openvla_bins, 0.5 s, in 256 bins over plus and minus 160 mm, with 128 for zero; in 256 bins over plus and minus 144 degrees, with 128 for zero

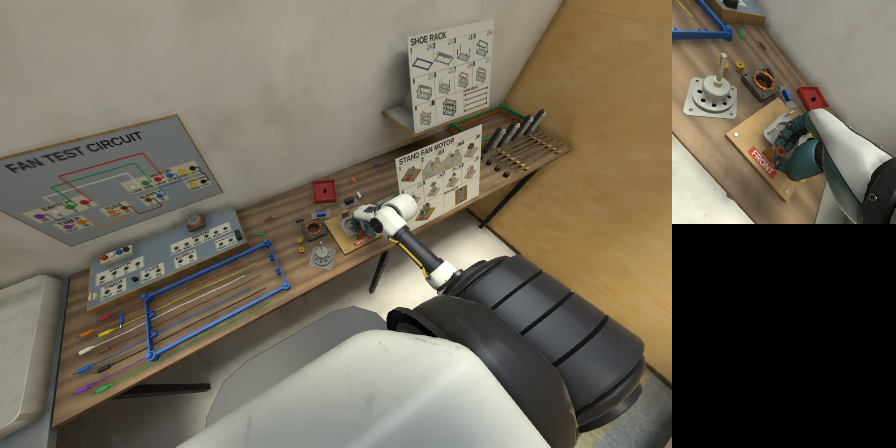R 92 24 813, 0 58 81, -73 -56 40, 11, tips 15 33 124, 24 60 126, 6 59 125, -10 40 62, -21 40 56. Base. Head -29 55. Camera 1553, 0 -57 -82

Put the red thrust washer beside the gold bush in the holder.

109 101 150 128 128 128 0 127 127 129 128 128 128 129 130 128 128 129 126 128 128 126 128 128 128 128 128
